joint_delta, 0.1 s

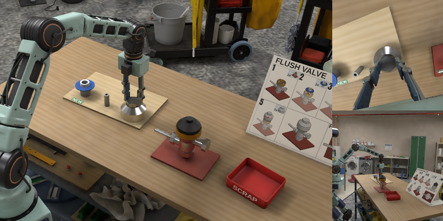R joints -32 39 -25 77 17 67 -11, 584 160 90, 0 0 -100, 28 -96 0, 46. Torso joints 303. Base. Camera -177 -844 1038, 53 57 -62, 76 -65 5

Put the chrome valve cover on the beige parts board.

R500500500500500500500516 B500500500
